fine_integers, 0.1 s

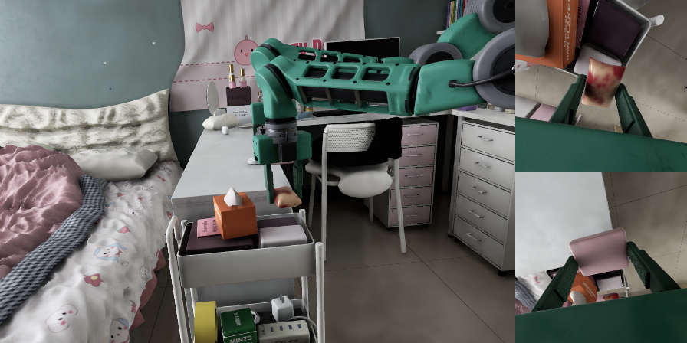R 410 -327 813, 0 0 -100, -100 0 0, 83. L 419 -124 765, 1 0 -100, -98 -17 -1, 50. Base. Camera 509 582 1033, -5 -96 -28, -100 7 -7
41008,-32746,81260,22166,-22263,-45,8315,41930,-12444,76464,-24066,20173,-109,4956,0,0,0

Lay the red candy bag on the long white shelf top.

41037,-34939,81357,22155,-22260,-19,7699,41926,-14993,79922,-24064,20184,-26,4699,-23,22,1
